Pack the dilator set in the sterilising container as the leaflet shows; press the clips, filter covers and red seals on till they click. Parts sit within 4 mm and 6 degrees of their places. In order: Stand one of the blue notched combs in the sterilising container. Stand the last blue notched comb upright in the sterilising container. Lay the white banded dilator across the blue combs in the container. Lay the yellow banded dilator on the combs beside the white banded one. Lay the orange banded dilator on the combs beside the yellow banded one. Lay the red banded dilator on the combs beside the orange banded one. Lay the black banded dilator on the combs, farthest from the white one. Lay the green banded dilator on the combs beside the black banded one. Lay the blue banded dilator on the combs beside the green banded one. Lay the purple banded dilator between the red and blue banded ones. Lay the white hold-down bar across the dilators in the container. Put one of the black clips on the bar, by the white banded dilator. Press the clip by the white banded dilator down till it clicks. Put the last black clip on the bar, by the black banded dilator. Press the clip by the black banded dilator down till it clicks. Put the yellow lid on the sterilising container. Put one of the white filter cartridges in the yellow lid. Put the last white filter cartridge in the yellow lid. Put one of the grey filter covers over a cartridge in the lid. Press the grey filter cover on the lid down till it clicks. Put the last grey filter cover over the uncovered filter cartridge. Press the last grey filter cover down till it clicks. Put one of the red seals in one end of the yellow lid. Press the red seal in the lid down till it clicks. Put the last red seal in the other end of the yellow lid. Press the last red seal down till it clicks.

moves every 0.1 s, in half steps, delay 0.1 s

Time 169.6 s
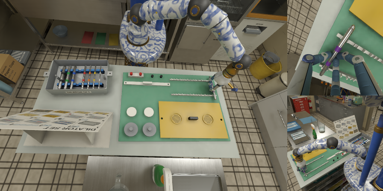C565 R625677349499600499400499498009t500481646i509506644m496506646e566586399

Rt500513494i491494495
Ri490494494
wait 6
R500476500
R494452499
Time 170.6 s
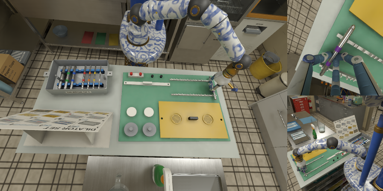C565 R625676349499600499400499498007t500482646i508506643m496505645e566586399

R474436501
R450432503
R423446504
R405464503502498500500
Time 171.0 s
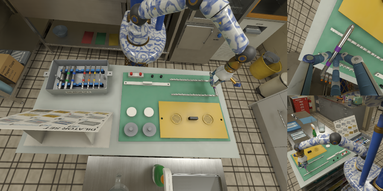C565 R617663349500600498400500498007t500481646i508505643m496505645e561576401

R397480504
R395492505
R395496505
R395498505
